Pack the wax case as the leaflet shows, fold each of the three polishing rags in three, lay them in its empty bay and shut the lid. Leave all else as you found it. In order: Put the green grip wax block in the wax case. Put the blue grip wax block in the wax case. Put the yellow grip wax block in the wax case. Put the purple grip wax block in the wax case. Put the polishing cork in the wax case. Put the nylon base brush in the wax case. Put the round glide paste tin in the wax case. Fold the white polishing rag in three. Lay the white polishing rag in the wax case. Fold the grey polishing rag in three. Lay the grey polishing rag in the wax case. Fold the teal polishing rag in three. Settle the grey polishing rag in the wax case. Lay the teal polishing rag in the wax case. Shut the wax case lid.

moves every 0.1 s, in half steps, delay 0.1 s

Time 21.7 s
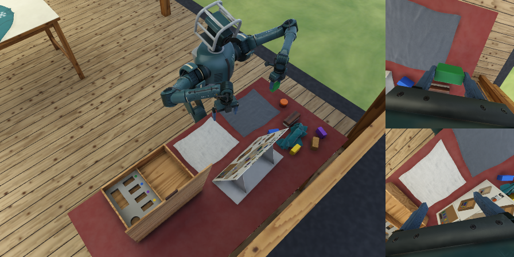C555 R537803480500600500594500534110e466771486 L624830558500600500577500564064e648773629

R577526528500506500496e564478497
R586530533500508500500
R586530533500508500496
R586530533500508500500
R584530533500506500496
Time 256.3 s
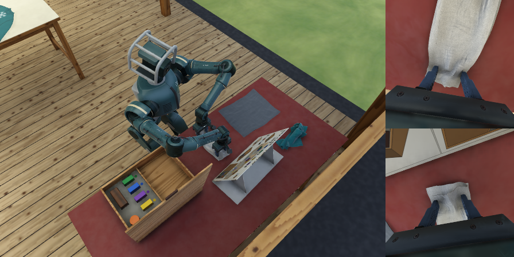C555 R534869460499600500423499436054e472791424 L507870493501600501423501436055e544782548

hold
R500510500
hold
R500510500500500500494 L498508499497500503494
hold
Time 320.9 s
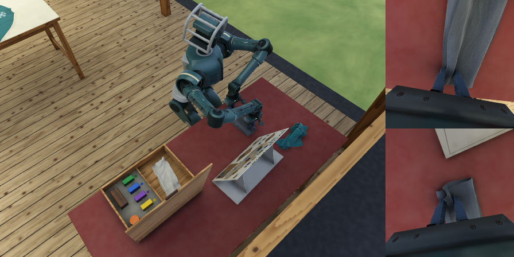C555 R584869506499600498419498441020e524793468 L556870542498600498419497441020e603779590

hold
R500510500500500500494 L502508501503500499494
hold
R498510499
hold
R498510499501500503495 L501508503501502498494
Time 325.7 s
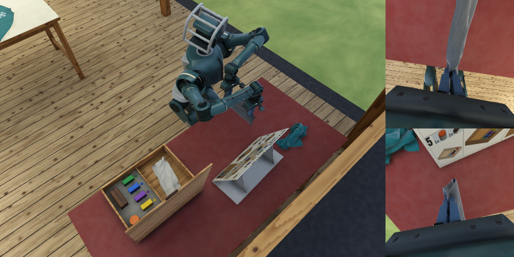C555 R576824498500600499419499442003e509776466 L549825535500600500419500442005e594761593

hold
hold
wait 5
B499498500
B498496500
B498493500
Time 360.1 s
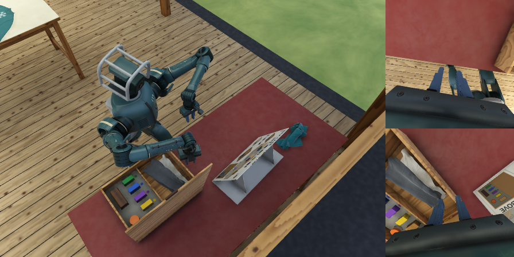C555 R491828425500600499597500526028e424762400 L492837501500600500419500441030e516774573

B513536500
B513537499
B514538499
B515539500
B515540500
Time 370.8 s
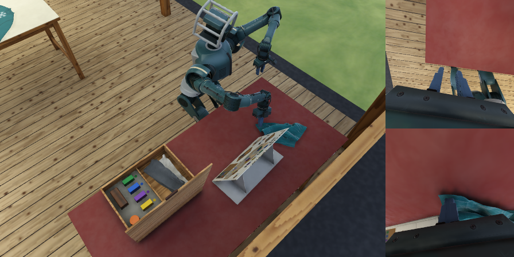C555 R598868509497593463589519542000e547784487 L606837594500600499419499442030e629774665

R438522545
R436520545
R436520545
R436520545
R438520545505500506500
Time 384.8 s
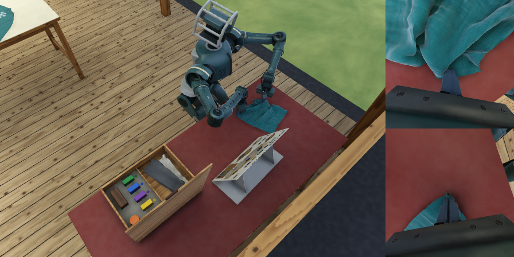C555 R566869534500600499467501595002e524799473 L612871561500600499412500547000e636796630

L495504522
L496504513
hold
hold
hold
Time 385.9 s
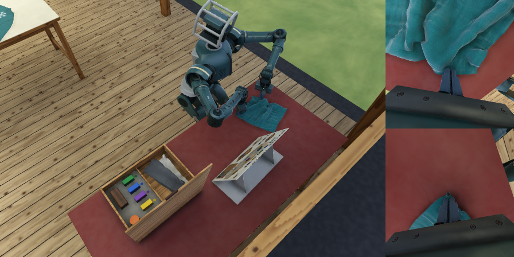C555 R566869534500600499467501594002e524799473 L610867566500600500410500543002e636794633

L484490503500482500500
L482496505500480500507
L480500504500478500500
L478500504500478500507
L478502504500478500500
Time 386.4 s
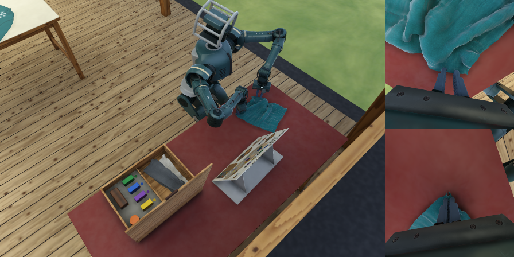C555 R566869534500600499467501594002e524799473 L605865567500600500403500524024e636792632

L478502504500480500505
L480504504500482500500
L482508503500484500500
L489512503
L493516502
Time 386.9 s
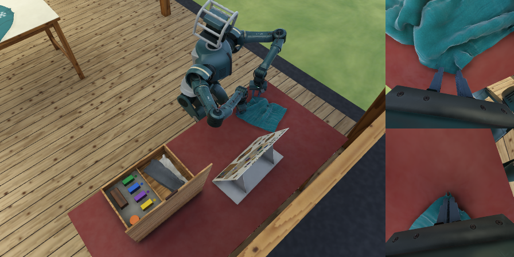C555 R566869534500600499467501594002e524799473 L600867568500600500400500510029e635793631

L497514501
L498510499
hold
L500502500
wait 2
L501504498
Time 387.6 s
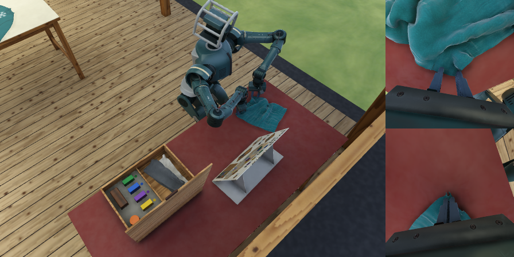C555 R566869534500600499467501594002e524799473 L600869568500600500400500510029e636794630

L504512495
L504514493
L504510495500498500500
L501506498
hold
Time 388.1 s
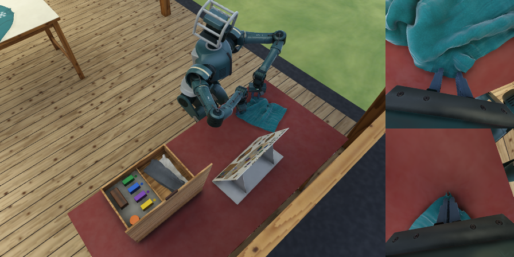C555 R566869534500600499467501594002e524799473 L600871567500600500400500509029e636795629

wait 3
L500504500
hold
hold
L503504499500500500495
hold
L504506499500500500496
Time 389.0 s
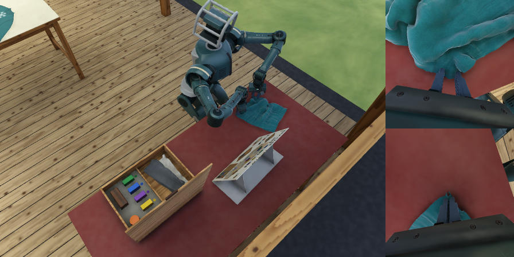C555 R566869534500600499467501594002e524799473 L600870567500600500400500509025e636795629

L504506499
L506504500502500501495
hold
L504506499500500500496
L504506499
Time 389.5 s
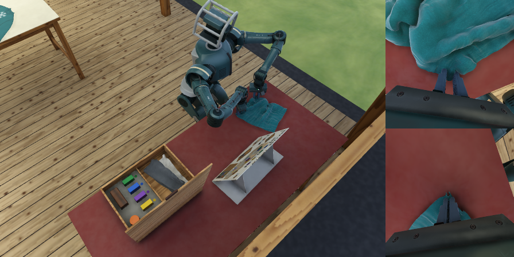C555 R566869534500600499467501595002e524799473 L601871567500600501400500509012e636795630

L506504500500500500497
hold
L506506500500500500497
hold
L506504502500500500497
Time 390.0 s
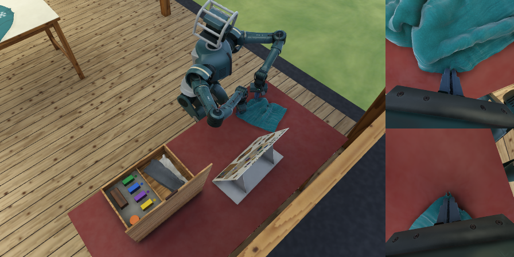C555 R566869534500600499467501594002e524799473 L602871567500600500400500509003e636795630

L506504500
hold
hold
L502506501
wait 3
R503494497502496501500 L502496501500502500500
R506484495502492501500 L503486499500506500500
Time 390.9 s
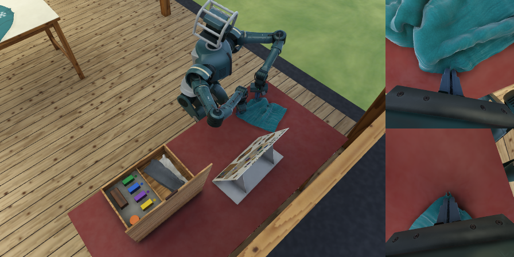C555 R566869534500600500467501594002e524799473 L603870567500600500400500510003e636795631

R506474494500490500500 L503476499500508500500
R506468494500488500500 L500470500501510498500
R511464493500482500500 L500464500501512498500
R514460490500480500500 L498460499502512501500
R512462489500480500500 L500462500502510501500
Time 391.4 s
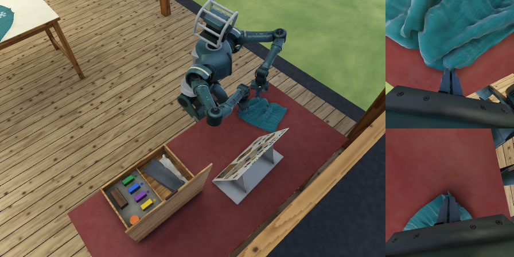C555 R569861532500600500454500589002e522795473 L603862567500600500402500519002e635791632

R509468490500482500500 L500468500500508500500
R511472491500484500500 L500472500500508500500
R511472491500484500500 L499472502500508500500
R511470491500484500500 L500470500500506500500
R511470491498482499500 L498470499500506500500
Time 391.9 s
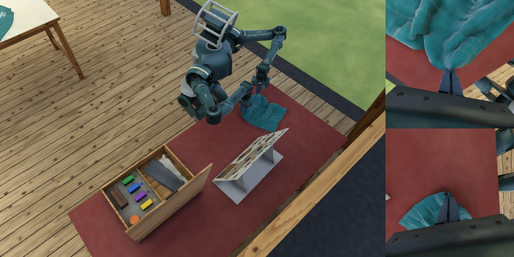C555 R571852529500600501441499581002e521792473 L603854567500600500403500526002e635787633

R511470491498482499500 L498470499500506500500
R511470491500482500500 L500470500500506500500
R511470491500484500500 L500470500500504500500
R511470491500484500500 L498472499500504500500
R511472493500484500500e501482504 L497472501
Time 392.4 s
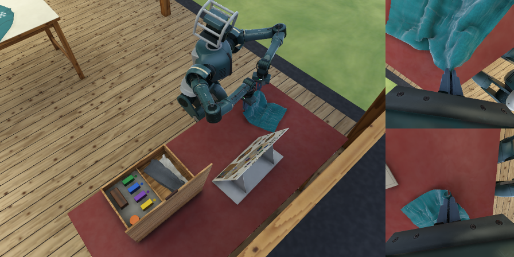C555 R574845527500600500430500572002e521790474 L603847567500600500404500530002e634784634

R511472491500484500500 L498470499500502500500
R514462490500482500500 L498462499
R517452486500478500500 L498454499500502500500e491472501
R521448486498474499500 L498448499
R521448486498474499500 L496446499
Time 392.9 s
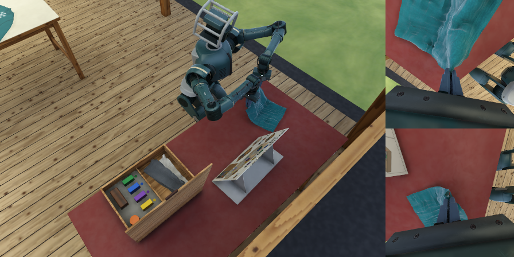C555 R578835524500600500419500559002e521786475 L602837567500600500405500531002e633780634

R521448486500476500500 L496448499
R521448486500476500500 L496448499502500501500
R521448488500476500500 L494450498502498501500
R521450488500476500500 L495450496500496500500
R521452488500478500500 L494452498500494500500
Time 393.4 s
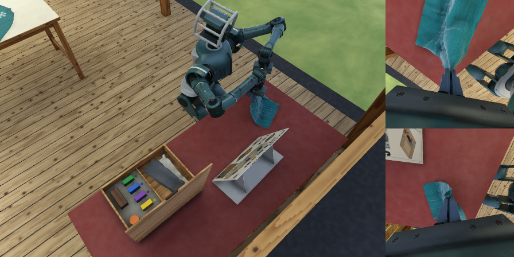C555 R583821521500600500408500539002e524782477 L601823566500600501405500530002e631773634

R520454490498478499500 L492454500500492500500
R519456493498480499500 L491456501500488500500
R518458495500480500500e512478514 L489458503500486500500
R518460497500480500500e508472515 L486460504500484500500
R518460497500480500500e505468516 L486462504500482500500
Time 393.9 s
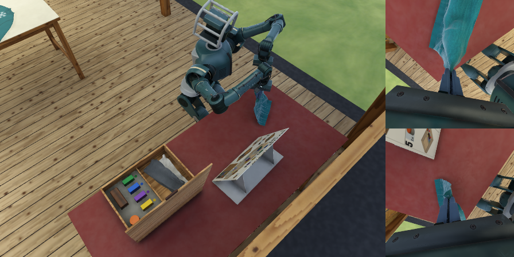C555 R589808519499600500402499519002e528776480 L598810567500600500402500519002e627766634

R517460499500480500500e509468518 L484460503500480500500
R519462500501480498500e509470519 L484462503500480500500
R519464500499480497500e508468521 L484462503500478500500
R518464502498478499500e512472521 L484464503500478500500
R518466502500478500500e512474521 L483468501500478500500
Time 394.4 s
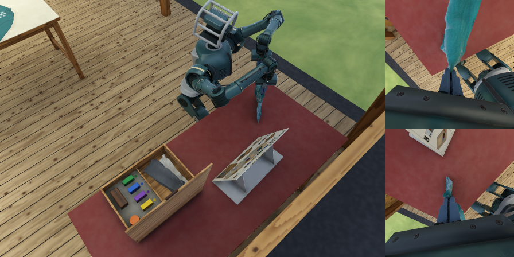C555 R593799519500600500400500503002e530769484 L595801567500600500400500502002e624761634

R520472502500478500500e510474522 L483474501500478500500
R520476502500478500500e512480521 L483478501500478500500
R520480504500478500500e510480520 L482480498500478500500
R520486504501478498500e509480519 L482484497500476500500
R518488503499476497500e512486516 L480488496500476500500
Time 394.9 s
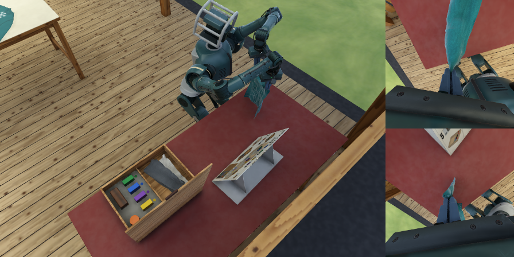C555 R598793520499600500401499483002e533763490 L590794567500600500402500482002e619755634

R519490506498474499500e517494514 L478490495500476500500
R518492508500474500500 L478492495500474500500
R518494508500476500500 L480492496500474500500
R518492508500476500500 L481492494500476500500
R518494510500476500500 L482494492500476500500
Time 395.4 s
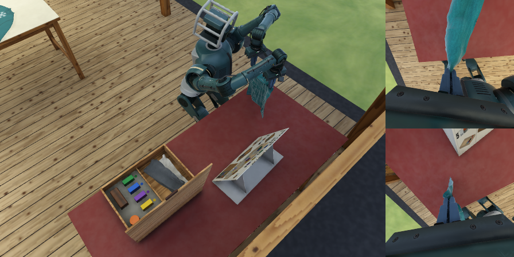C555 R603790521500600500408500461002e537761494 L585792566500600500408500461002e615751633

R516496509500478500500e510494514 L483498493500478500500
Re503490511 L491500495
L496498499500496500500
hold
hold
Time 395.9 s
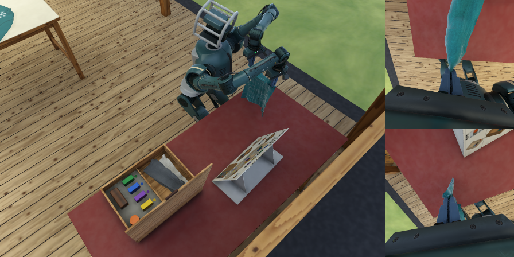C555 R606789523500600500413500451002e540760497 L582791565500600501413500450003e612749631

R500500500
R500500500500498500500
hold
hold
R505500504500494500500 L495500496500492500500e491492501
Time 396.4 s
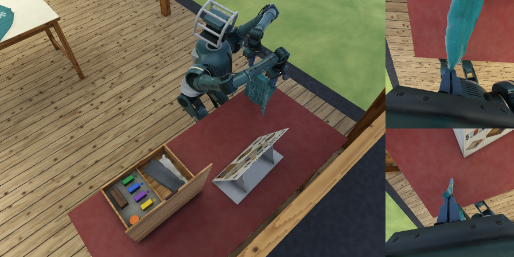C555 R606789523500600500413500450002e540760496 L582791565500600501413500450003e612749631

R510500507500486500500 L490500493500484500500
R512498508500482500500 L488500492500482500500
R512498508500482500500 L490500493498484499500
R510500507500484500500 L490500493498484499500
R508500507500488500500 L490500493500486500500
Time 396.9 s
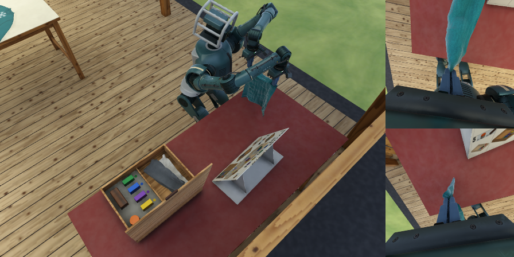C555 R608789525500600500421500439002e543761498 L579791563500600500421500438003e609746630

R505500504500492500500
hold
hold
hold
R500500500
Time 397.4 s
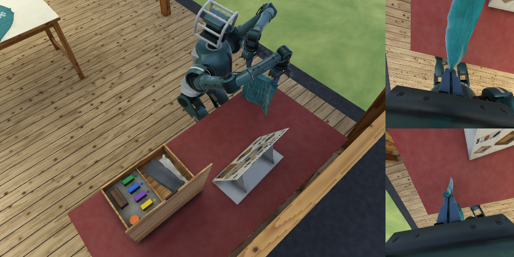C555 R609789525499600500423500436002e544761499 L578791562500600500423500436003e608746630

hold
hold
hold
hold
hold
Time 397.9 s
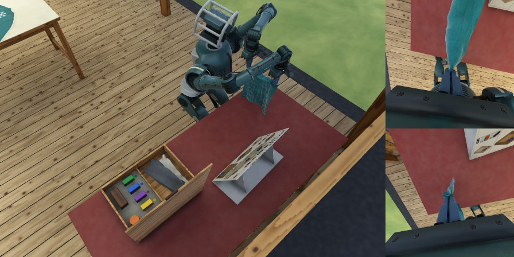C555 R609789525499600500423500436002e544761499 L578791562500600500423500436003e608746630

hold
hold
hold
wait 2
B499498500
B498496500
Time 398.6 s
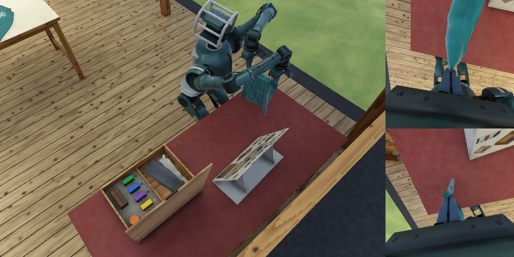C555 R609789525500600500423500436002e544761499 L578791562500600500423500436003e608746630

B497492500
B496488500
B495484500
B493481500
B492478500
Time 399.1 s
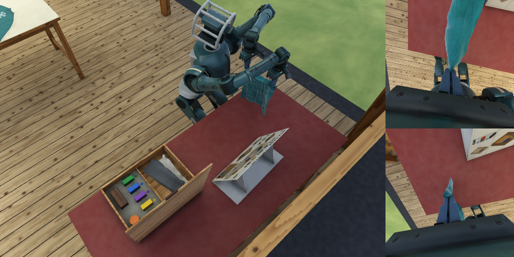C555 R605789522499600500423499436002e540761496 L575791559500600500423500436003e605746627

B491475500
B490472500
B489470500
B488468500
B488466500
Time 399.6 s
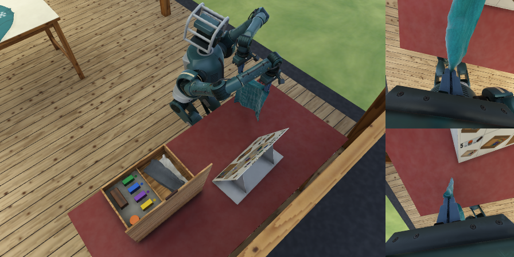C555 R594789513499600500423499436002e529761487 L564791550500600500423500436003e593746617

B487463501
B486462501
B486461500
B485460500
B485460500
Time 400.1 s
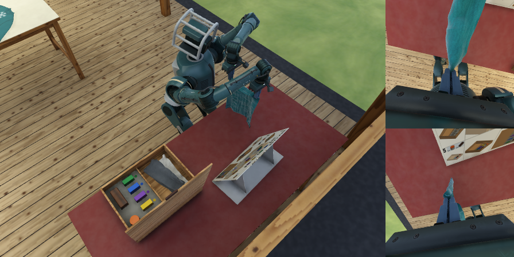C555 R578789500499600500423500436002e513761474 L548791537500600500423500436003e578746605

B485460500
B486460500
B486460500
B486461500
B486462500
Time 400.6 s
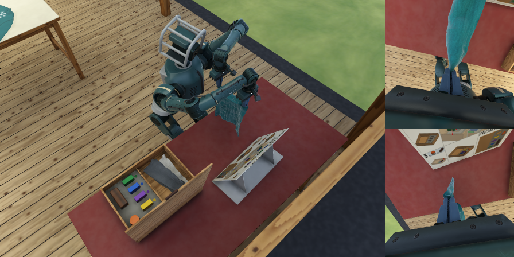C555 R561789486500600500423500436002e496761459 L530791523500600500423500436003e560746590

B487464501
B488466500
B488468500
B489470500
B490472500
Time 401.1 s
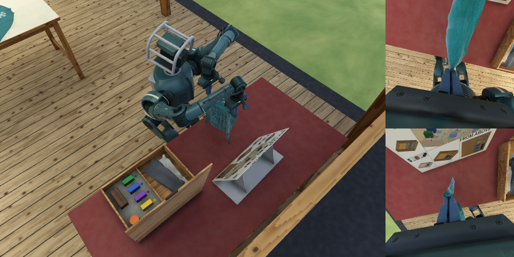C555 R544789472500600500423500436002e478761445 L514791509500600500423500436003e542746576

B491475500
B492479500
B494482500
B495485500
B496488500
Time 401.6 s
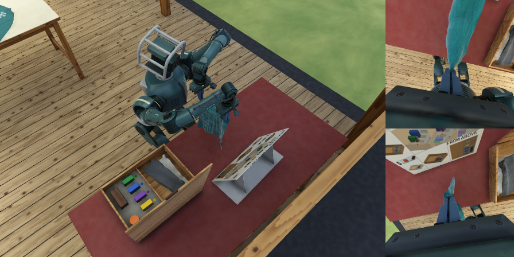C555 R535789465500600500423500436002e470761438 L505791502500600500423500436003e535746569

B497492500
hold
hold
hold
hold
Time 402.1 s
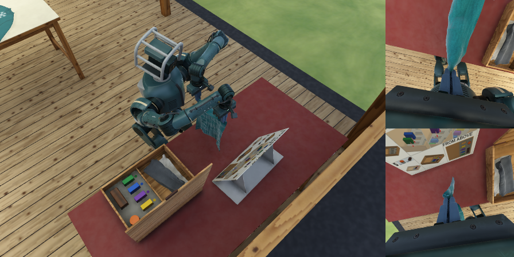C555 R533789462500600500423500436002e468761436 L502791500500600500423500436003e532746567

hold
hold
hold
hold
hold
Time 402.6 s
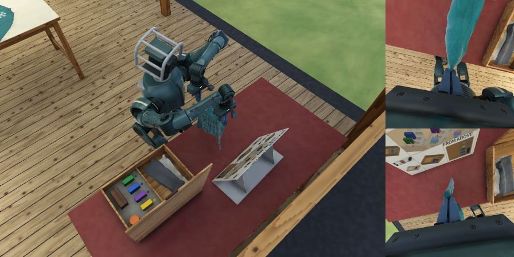C555 R533789462499600500423500436002e468761436 L502791500500600500423500436003e532746567

hold
hold
hold
hold
hold
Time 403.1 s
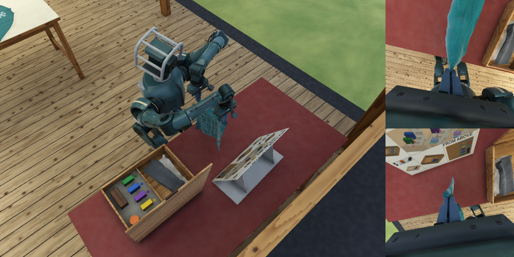C555 R533789462500600500423500436002e468761436 L502791500500600500423500436003e532746567

hold
hold
hold
hold
hold
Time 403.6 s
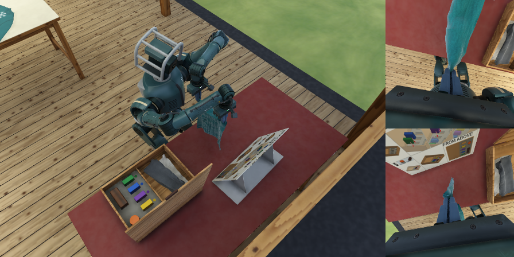C555 R533789462500600500423500436002e468761436 L502791500500600500423500436003e532746567

hold
hold
hold
hold
hold
hold
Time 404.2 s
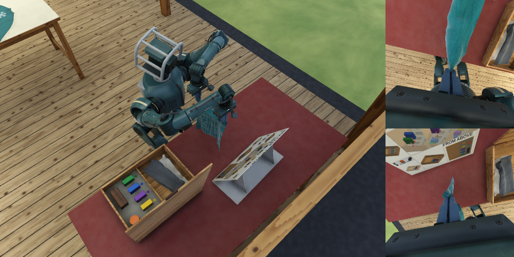C555 R533789462500600500423500436002e468761436 L502791500500600500423500436003e532746567

hold
R501500498 L499500502
R503500497 L497500503
R504500495 L496500505
R503500497 L497500503
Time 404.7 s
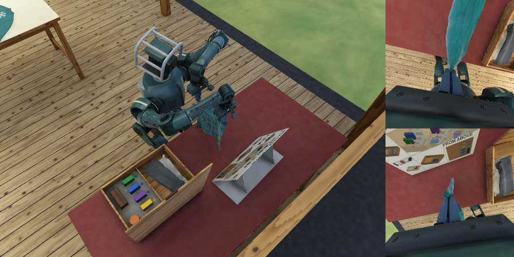C555 R533789462500600500423500436002e468761436 L502791500500600500423500436003e532746567

R503500497 L497500503
R503500497e496490505 L497500503
R503500497e494486506 L497500503
R503498497e496490507 L497498503
R503500497 L496500505
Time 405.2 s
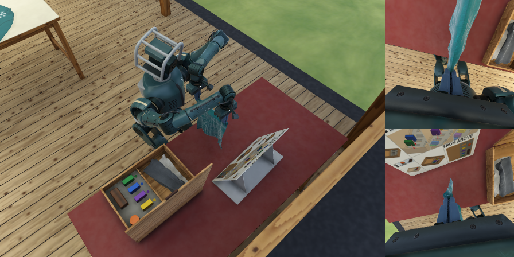C555 R534789461499600500423500436002e467760437 L501791501500600500423500436003e532745568

R503500497 L496500505
R503500497
R498500499 L501500498
hold
hold
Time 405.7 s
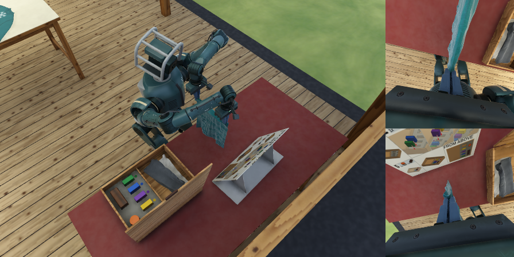C555 R534789461499600500423500436002e467759437 L500791501500600500423500436003e532745568

hold
hold
hold
hold
hold
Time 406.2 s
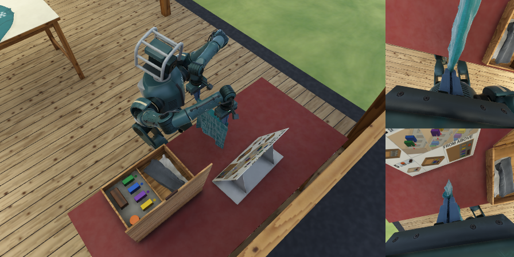C555 R534789461499600500423500436002e467759437 L501791501500600500423500436003e532746568

hold
hold
hold
hold
hold
hold
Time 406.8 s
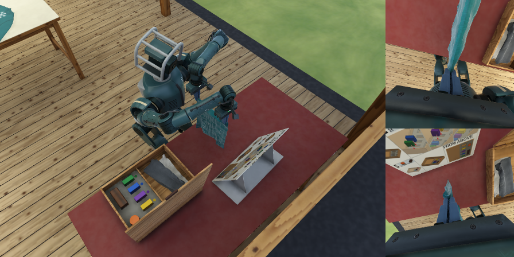C555 R534789461499600500423500436002e467759437 L501791501500600500423500436003e532746568

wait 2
R495510496 L493510496
R492520493 L490518491
R488524490 L487524488
R488524490 L487522488
R481522486 L479520485
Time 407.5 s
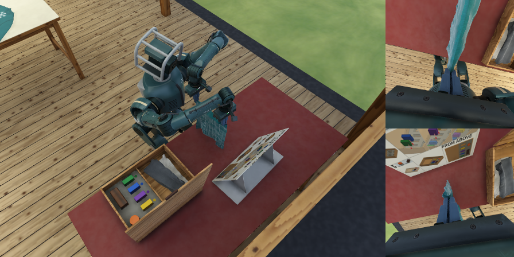C555 R532792459500600500423500436002e466761435 L499794500500600500423500436003e532746566

R474520477 L473520479
R469518473501500498500 L470520474
R469518473 L469518473
R470518474e465506477 L468518475
R470518474 L470518476
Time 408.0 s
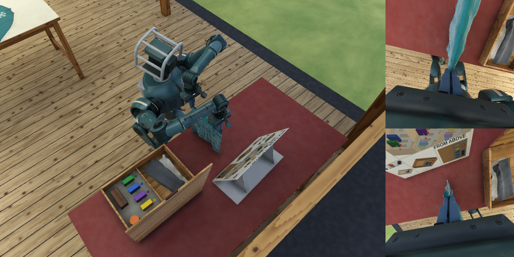C555 R525798453500600500423500436002e457764426 L491799493500600500423500436003e527746557

R470516474 L470518474
R469518473 L470520474
R470524476 L470526476
R472532476 L471532478
R474534477 L474534477
